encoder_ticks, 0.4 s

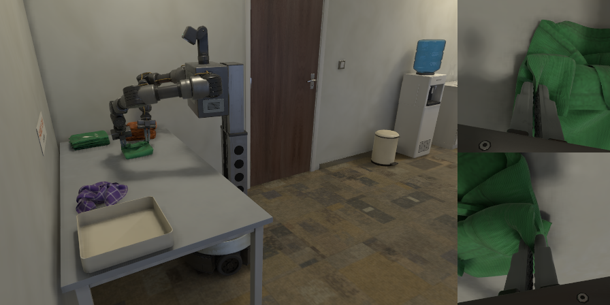R joints 82 41 -104 125 -54 -15 69, 407 -153 848, 5 38 -92, -99 -11 -9, 4. L joints 86 -3 -112 70 -43 12 85, 551 -110 845, -2 -45 -89, -99 -12 8, 5. Torso joints 735. Base. Camera 421 1768 1454, -26 -90 -36, -96 28 -2
2978,2515,859,3471,1436,1876,2837,4,3030,2018,777,2842,1563,2179,3020,5,735,0,0,2048

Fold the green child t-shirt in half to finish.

3070,2450,903,3526,1380,1937,2991,0,3119,2099,809,2977,1520,2194,3066,6,735,0,0,2048
